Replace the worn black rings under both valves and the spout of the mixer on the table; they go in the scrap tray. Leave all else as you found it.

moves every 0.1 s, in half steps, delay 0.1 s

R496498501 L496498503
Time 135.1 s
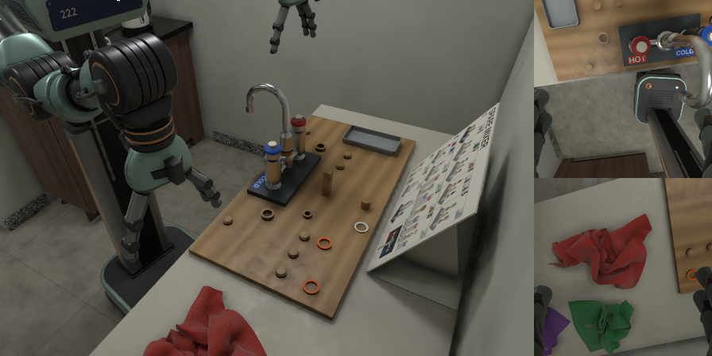C539 R460601347500600500566500575126t500425646i512574647m488574647e403569397 L511587496500600500434500425126t500575645i512426647m488426647e484475548

R496492501 L496492503
R496478501e502476498 L498478500e501480492
R498462502e502460500 L498464500e502462489
R498456502e502450500 L496456501e502454489
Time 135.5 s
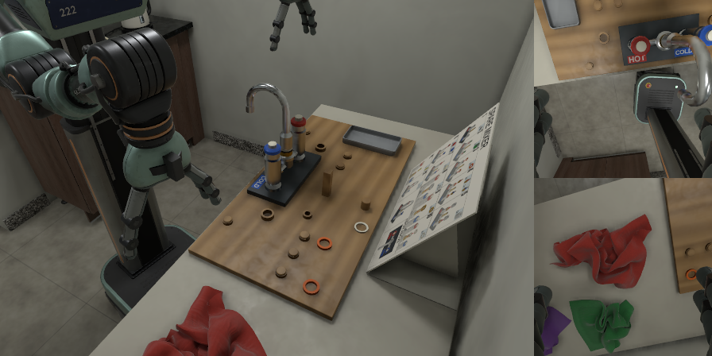C539 R460598347500600500566500575126t500425646i512574647m488574647e403567397 L512584496500600500434500425126t500575645i512426647m488426647e483474549

R496466503e500460500 L494464503e503462491
R496476501e500472498 L496476503e503476491
hold
hold
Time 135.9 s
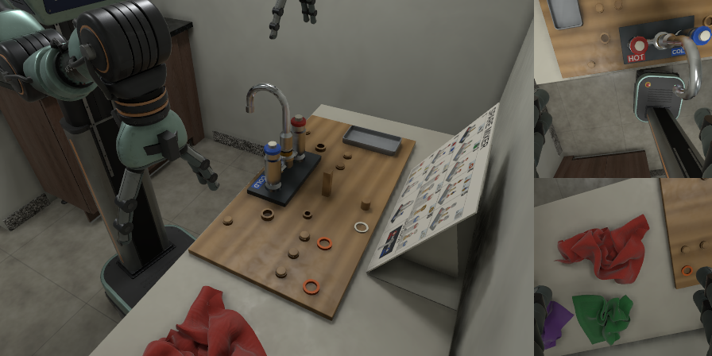C539 R460592347500600500566500575126t500425646i512574647m488574647e403560397 L511578496500600500434500425126t500575645i512426647m488426647e484466548

hold
hold
hold
hold
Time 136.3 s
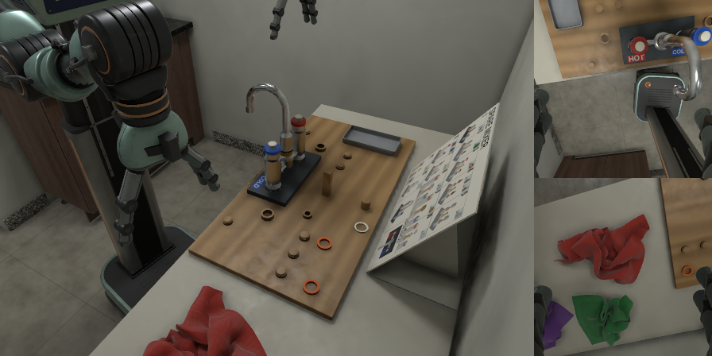C539 R460592347500600500566500575126t500425646i512574647m488574647e403560397 L512578496500600500434500425126t500575645i512426647m488426647e484466548

L493498497496496501500
L492500489490490504500
L491500481487484506500
L488500476481478509500
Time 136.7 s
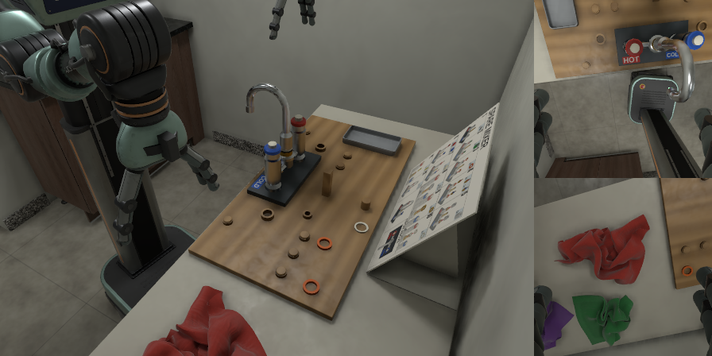C539 R460592347500600500566500575126t500425646i512574647m488574647e403560397 L511579494498600496438495422126t500575645i512426647m488426647e484466549

L486498468476472512500
L485496460470464515500
L488492453465458518500
L489486449461452523500
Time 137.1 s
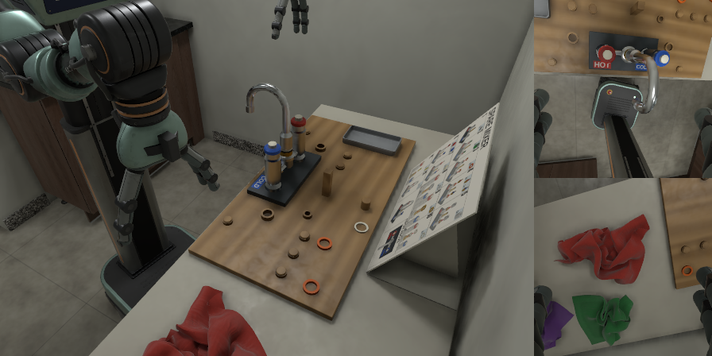C539 R460592347500600500566500575126t500425646i512574647m488574647e403560397 L508578486492597476458475413126t500575645i512426647m488426647e486470554

L495480444458446527500
L502472443457440532500
L511466443455436536500
L520460448452430541500
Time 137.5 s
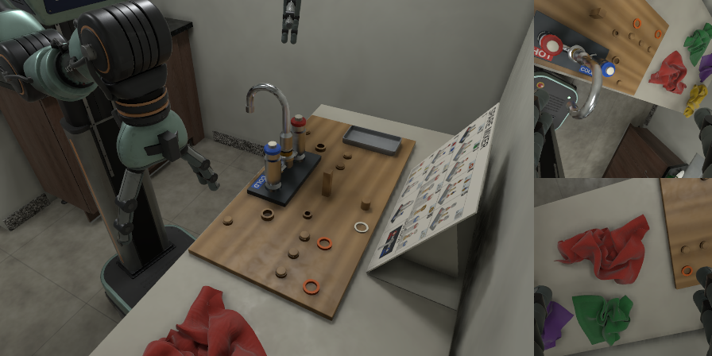C539 R460592347500600500566500575126t500425646i512574647m488574647e403560397 L509574473489582444503444417126t500575645i512426647m488426647e488479565

L529456456453430547500
L538454463450426553500
L549456475451426557500
L553462489452426563500
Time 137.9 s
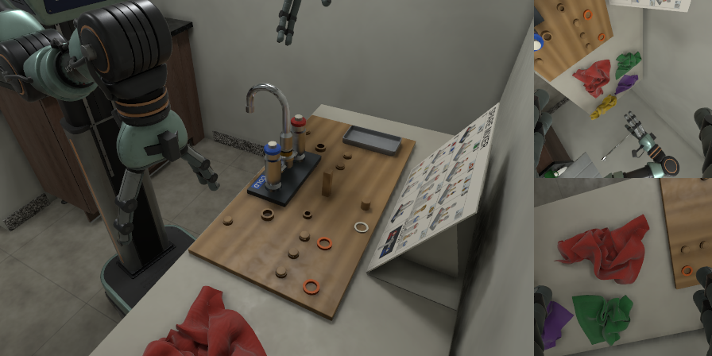C539 R460592347500600500566500575126t500425646i512574647m488574647e403560397 L518563462504552415567435464126t500575645i512426647m488426647e490497579

L559470502453426567500
L561480514454428573500
L559494522456432574500
L554510529456434576500
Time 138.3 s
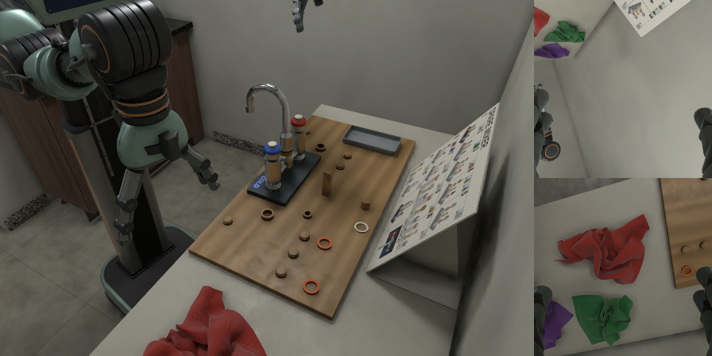C539 R460592347500600500566500575126t500425646i512574647m488574647e403559397 L533559463530531410595479524126t500575645i512426647m488426647e488516587

L548526534457434578500
L541536538461440578500
L529550540463442577500
L519560537464446577500
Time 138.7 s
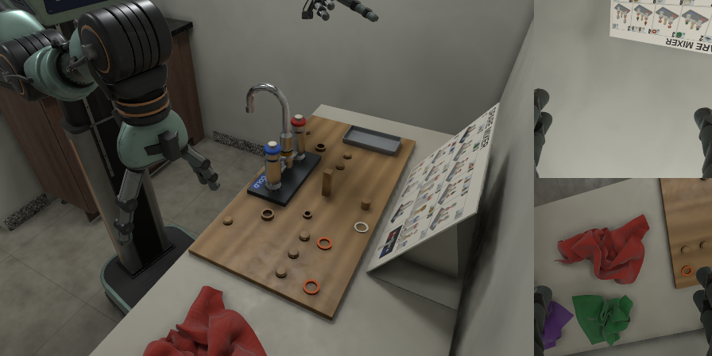C539 R460592347500600500566500575126t500425646i512574647m488574647e403560397 L543566469550529418574535557126t500575645i512426647m488426647e484531590

L506568534468450574500
L495570529472456572500
L483568521475460565500
L476566516476464563500
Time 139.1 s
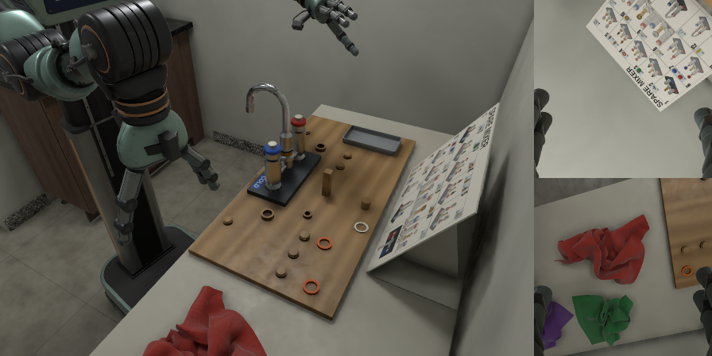C539 R460592347500600500566500575126t500425646i512574647m488574647e403560397 L544583476558543431514578561126t500575645i512426647m488426647e477553589

L469560509479468556500
L466556506483472554500
L466546502486478547500
L467538499487482541500
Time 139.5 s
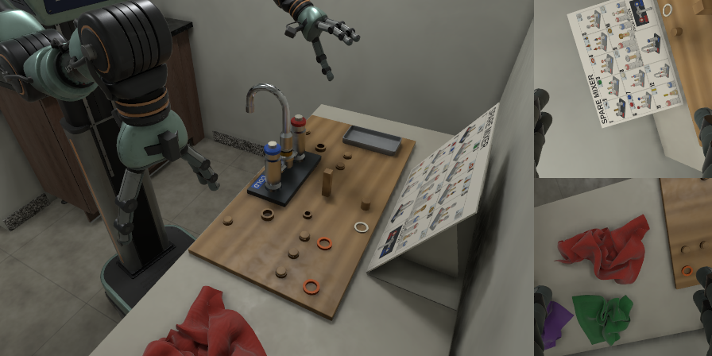C539 R460592347500600500566500575126t500425646i512574647m488574647e403560397 L538596477552556436470583548126t500575645i512426647m488426647e471564587

L469532497489484532500
L473524498492488526500
L479514497495494519500
L488506500498496511500
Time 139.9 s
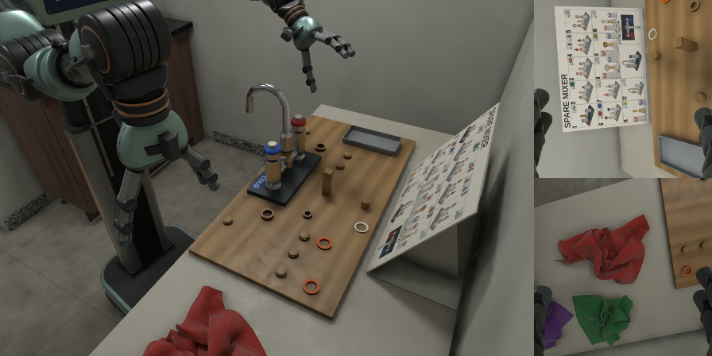C539 R460592347500600500566500575126t500425646i512574647m488574647e403560397 L533601477547561436451578539126t500575645i512426647m488426647e469568585

L494500501
L496498501
hold
hold
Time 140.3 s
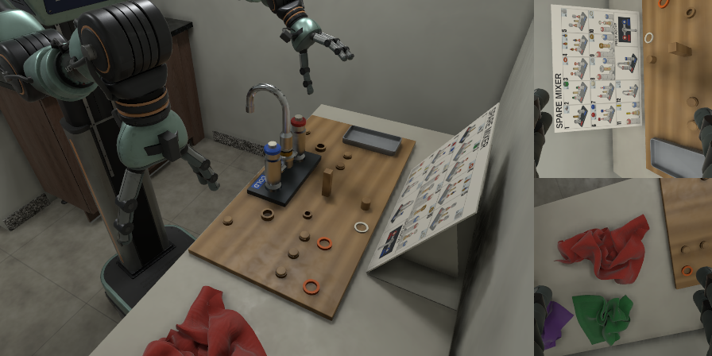C539 R460592347500600500566500575126t500425646i512574647m488574647e403560397 L532602477546562437448577538126t500575645i512426647m488426647e468570584

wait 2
L496496503
L494494503
hold
L494496501
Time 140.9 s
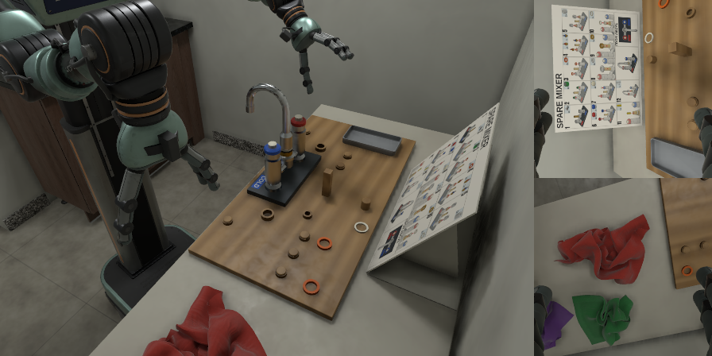C539 R460592347500600500566500575126t500425646i512574647m488574647e403560397 L532602477546562437448577538126t500575645i512426647m488426647e468569585

hold
hold
R500520510507506495500t500506500i500494500m500494500 L504518513504484513500t500494500i500506500m500506500
R504542524514514487500t500512500i500488500m500488500 L511542527509464529500t500488500i500512500m500512500
R506564537521522482500 L506562537513446542500t500488500i500512500m500512500
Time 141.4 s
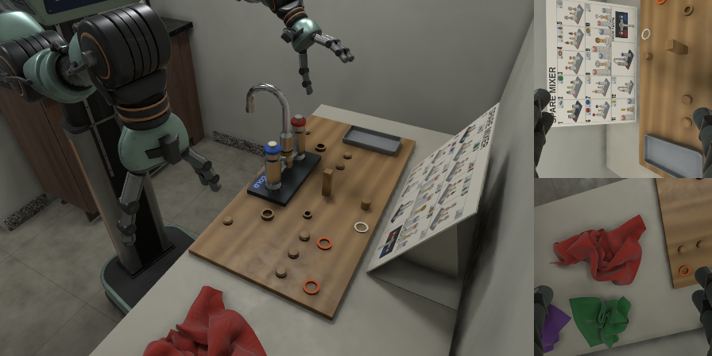C539 R461595349502600503568496573125t500428646i512570647m488570647e403560397 L533605479546567442441572535126t500572646i512429647m488429647e468570584

R508574547527530479500t500510499i500490499m500490499 L495572539517436552500t500490500i500511500m500511500
R506578558535534480500t500507500i500489500m500489500 L474572535520430559500t500493500i500511500m500511500
R503574564539538479500t500506500i500489500m500489500 L451562525523430561500t500495500i500511500m500511500
R500566571545542480500t500505500i500488500m500488500 L429548510525432561500t500495500i500511500m500511500
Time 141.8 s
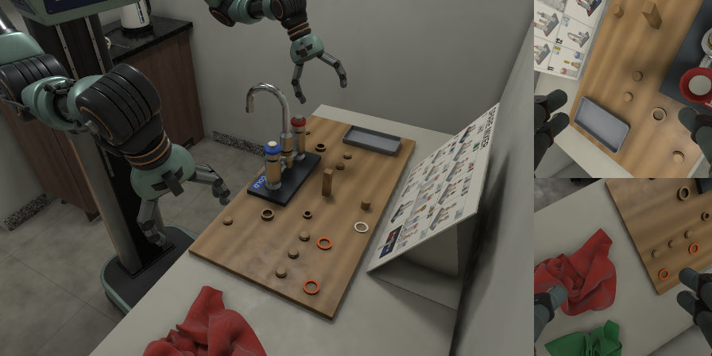C539 R463611360519596522580472553098t500441646i512556647m488556647e396571400 L530621487536589471408539506098t500559646i512444647m488444647e463585569

R495562578550544483500t500506500i500489500m500489500 L413532501524436559500t500494500i500511500m500511500
R492552583556546486500t500507500i500489500m500489500 L418514494520450543500t500493500i500511500m500511500
R486544586563548489500t500508500i500488500m500488500 L436502493511466529500t500492500i500511500m500511500
R478532587570550492500t500509500i500488500m500488500 L461498497505480515500t500491500i500511500m500511500
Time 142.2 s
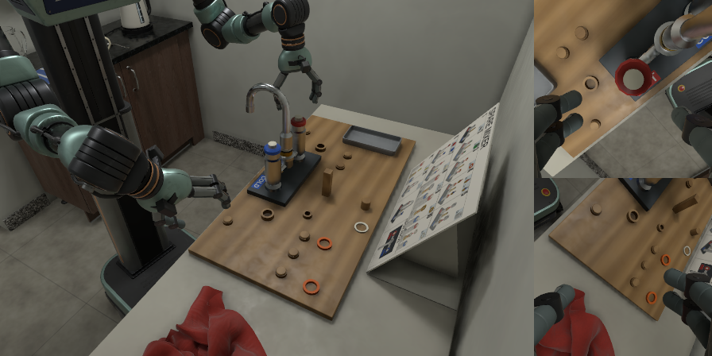C539 R463624380543576548586450502075t500449646i512541647m488541647e380586407 L512627487506600495406504467076t500551646i512458647m488458647e458596545

R476518583572548496500t500509500i500489500m500489500 Lt500491500i500505500m500505500
R472506576575546501500t500509500i500495500m500495500 Lt500491500i500505500m500505500
R469496566576542503500t500509500i500496500m500496500 Lt500491500
R463490557578538505500t500511500 Lt500500499i500501500m500501500
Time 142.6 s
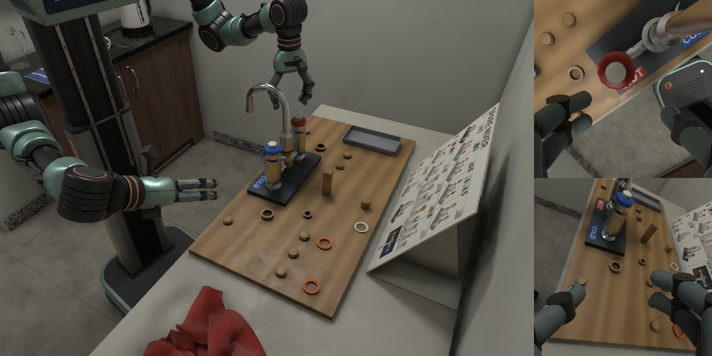C539 R459626394561550562579460455057t500458646i512533647m488533647e368594413 L510627487503600496407502464061t500542646i512464647m488464647e457596544

R462484549574534508500t500509498i500491498m500491498 Lt500491498i500509498m500509498
R466482536564526507500t500503500i500499500m500499500 Lt500497500i500501500m500501500
R474484525547518504500t500507499i500496499m500496499 L496498503t500490499i500507499m500507499
R486490513525508502500t500501501i500504501m500504501 Lt500499501i500496501m500496501
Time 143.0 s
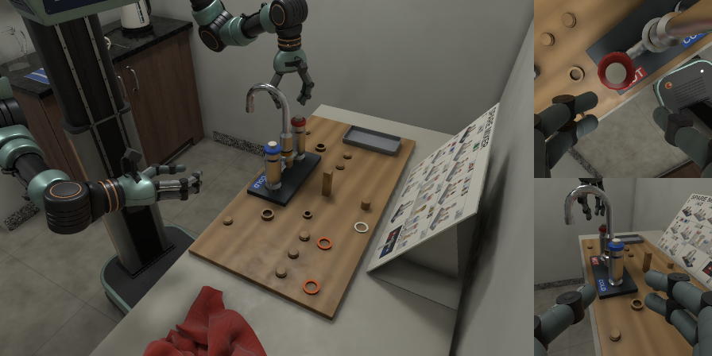C539 R452623403574521564567494426044t500467645i512528646m488528646e353599420 L510627487503600496407502465049t500536645i512469646m488469646e457596544

R495496505508502501500 Li500497500m500497500
R500498500502500500500
Rt500499500 Lt500501500
hold
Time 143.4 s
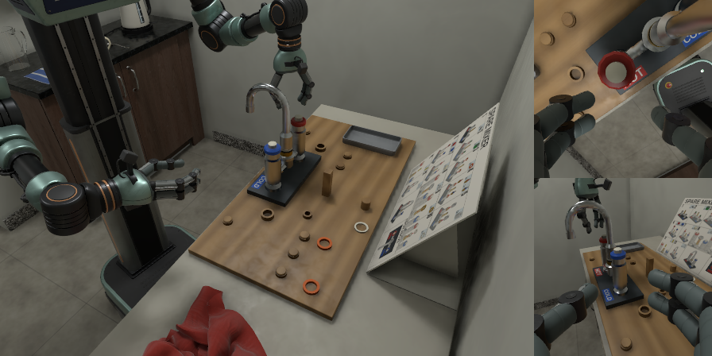C539 R451622404575517564565500424045t500468646i512531647m488531647e351599422 L510627487503600496407502465051t500535646i512467646m488467646e457596544

hold
R496498503
R495496505
hold
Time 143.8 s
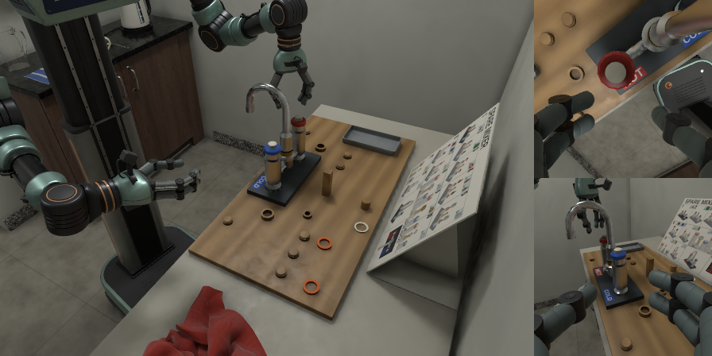C539 R451622404575517564565500424046t500468646i512531647m488531647e351599422 L510627487503600496407502465052t500535646i512466646m488466646e457596544

hold
hold
B500503500
B500512500
B500525500
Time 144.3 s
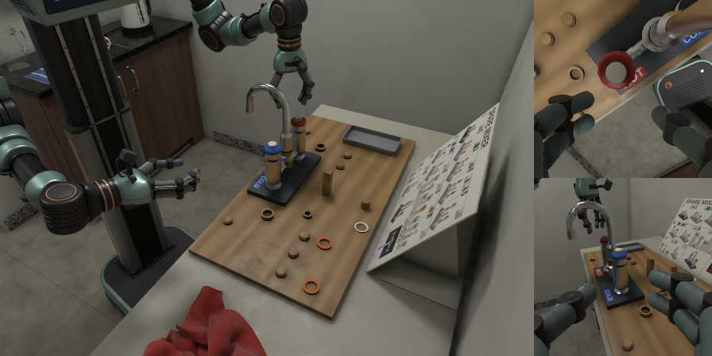C539 R451622405575517564565500424046t500468646i512531647m488531647e351599423 L511627487503600496407502465052t500535646i512466646m488466646e458596545

B500538500
B500549500
B500556500
B500562500
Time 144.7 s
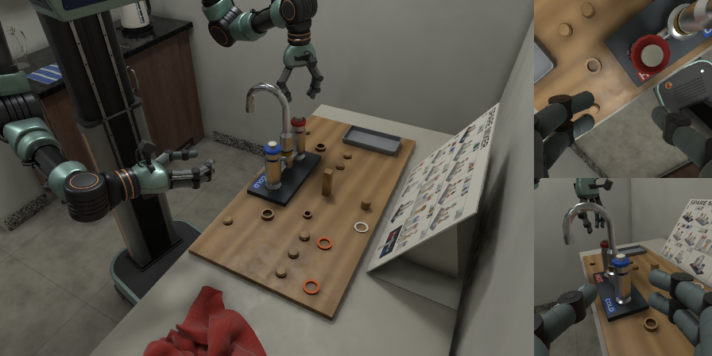C539 R460622415575517564565500424046t500468646i512531647m488531647e360599433 L519627497504600496406502465052t500535646i512466646m488466646e467596555

B500566500
B500564499
B500561499
B501556500
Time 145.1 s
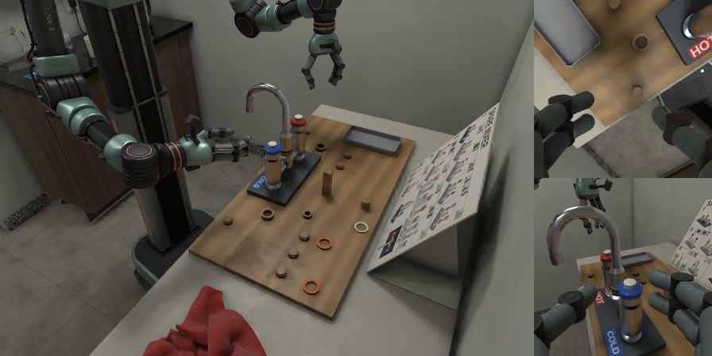C539 R478621436575517564565500424046t500468646i512531647m488531647e377599453 L538627518503600496406502465052t500535646i512466646m488466646e485596575

B501548500
B500537500
B500525500
B500511500
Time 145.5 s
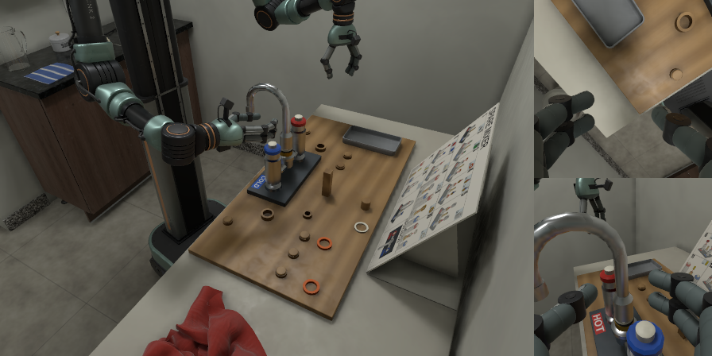C539 R494621453575517564565500424046t500468646i512531647m488531647e393599470 L553627535503600496406501465052t500535646i512466646m488466646e500596592

hold
hold
R495500497
hold
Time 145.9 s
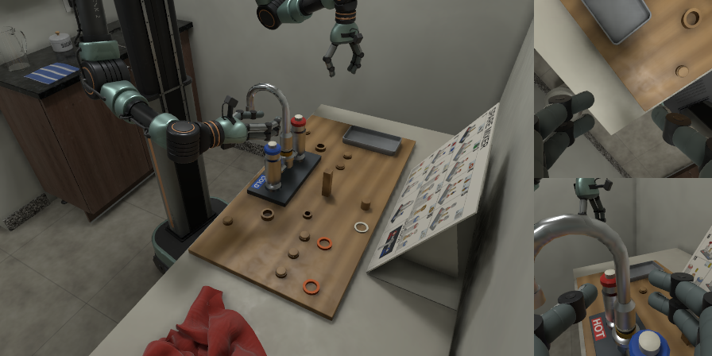C539 R493622452575517564565500424046t500468646i512531647m488531647e393599470 L553627535504600496406502465052t500535646i512466646m488466646e500596592

hold
hold
hold
hold
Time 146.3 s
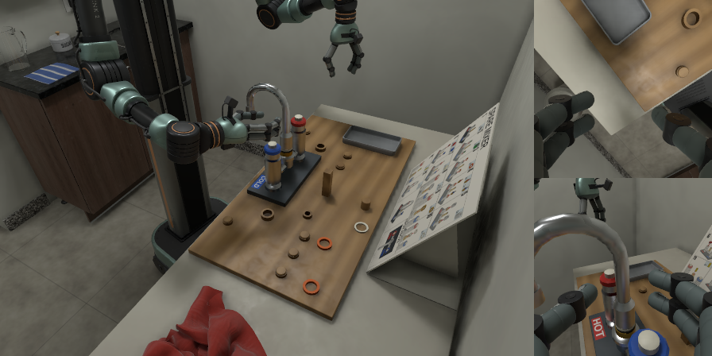C539 R494622453575517564565500424046t500468646i512531647m488531647e393599471 L554627536503600496406502465052t500535646i512466646m488466646e500596592

hold
R513504516t500502500i500498500m500498500
R530508531t500507499i500494499m500494499
R537508538t500504499i500497499m500497499
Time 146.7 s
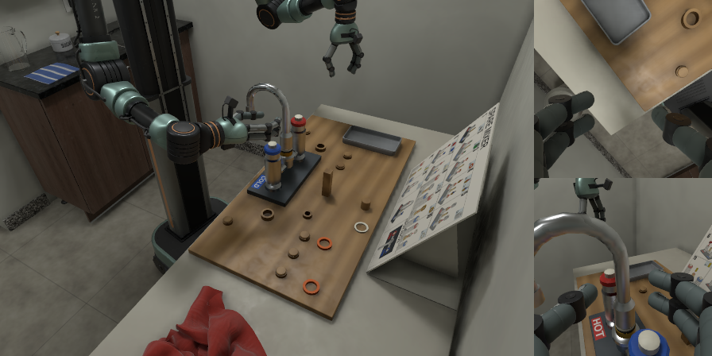C539 R495622454575517564565500424046t500468646i512531647m488531647e394600472 L553627535503600496406502465052t500535646i512466646m488466646e500596593

R534506535t500501500i500499500m500499500
R531506529t500497500
R524504522
R513502514i500501500m500501500
